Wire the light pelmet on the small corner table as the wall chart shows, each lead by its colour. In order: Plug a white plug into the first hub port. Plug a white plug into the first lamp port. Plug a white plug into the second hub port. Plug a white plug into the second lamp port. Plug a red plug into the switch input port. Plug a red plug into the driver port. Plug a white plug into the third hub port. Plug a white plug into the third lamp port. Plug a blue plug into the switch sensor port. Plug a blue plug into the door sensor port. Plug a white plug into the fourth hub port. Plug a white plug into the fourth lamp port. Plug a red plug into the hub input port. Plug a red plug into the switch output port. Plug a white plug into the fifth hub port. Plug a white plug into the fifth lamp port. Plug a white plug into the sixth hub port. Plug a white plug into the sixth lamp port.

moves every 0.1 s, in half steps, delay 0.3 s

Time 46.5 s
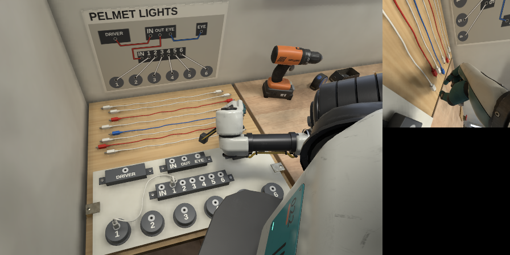C548 R554658400561576522472495596009t515529624i515564625m507543574r490540566l478539559e607610342

R496510498
hold
hold
hold
R500498500t500504500i501495500
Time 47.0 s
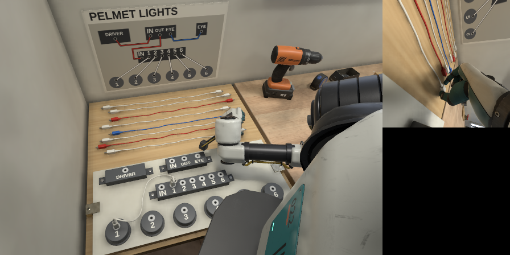C548 R554666400562576522472495596009t515529624i515564625m507543574r490540566l478539559e605615337

R500500500
R500500500t500504500i501494500
Rt500504500i500495500
Ri500495500
Rt501502500i500497499
Rt501506498i501493497m500500498r500500498l501500499
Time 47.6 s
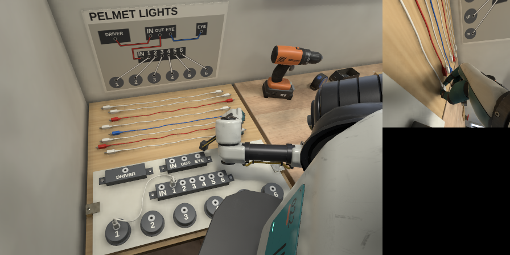C548 R555666400562576522472495596003t514533624i516559626m507543574r490540566l478539559e605615337

Rt502510497i502489496m500500497r500500497l501500497
Rt501508497i501493497m500500497r500500497
Rt501504499i500496499m500500497r500500497l500500497
R498494499m500500497r500500497
R499476502501500503500i501496499m500500497l500501498
